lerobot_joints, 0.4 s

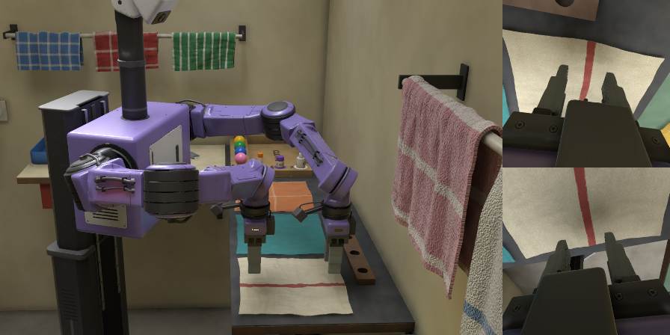R joints 109 37 69 124 -57 -88 93, 375 -81 65, 0 -1 -100, 28 -96 1, 48. L joints 98 4 75 66 -48 -96 105, 553 -30 64, 0 0 -100, 28 -96 0, 48. Torso joints 677. Base. Camera 671 -1235 735, -24 91 -34, 97 26 1
{"right_j1.pos": 109.2, "right_j2.pos": 36.5, "right_j3.pos": 68.5, "right_j4.pos": 124.0, "right_j5.pos": -56.6, "right_j6.pos": -87.9, "right_j7.pos": 92.9, "right_grip.pos": 51, "left_j1.pos": 97.5, "left_j2.pos": 4.3, "left_j3.pos": 75.1, "left_j4.pos": 65.8, "left_j5.pos": -48.0, "left_j6.pos": -96.1, "left_j7.pos": 104.9, "left_grip.pos": 51, "t1.pos": 677.3, "forward.pos": 0.0, "left.pos": 0.0, "turn_left.pos": 0.0}

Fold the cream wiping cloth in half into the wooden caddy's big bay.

{"right_j1.pos": 104.3, "right_j2.pos": 35.7, "right_j3.pos": 66.1, "right_j4.pos": 123.2, "right_j5.pos": -64.2, "right_j6.pos": -84.4, "right_j7.pos": 93.0, "right_grip.pos": 51, "left_j1.pos": 93.4, "left_j2.pos": 4.1, "left_j3.pos": 74.3, "left_j4.pos": 65.2, "left_j5.pos": -52.6, "left_j6.pos": -92.5, "left_j7.pos": 103.4, "left_grip.pos": 51, "t1.pos": 676.1, "forward.pos": 0.0, "left.pos": 0.0, "turn_left.pos": 0.0}
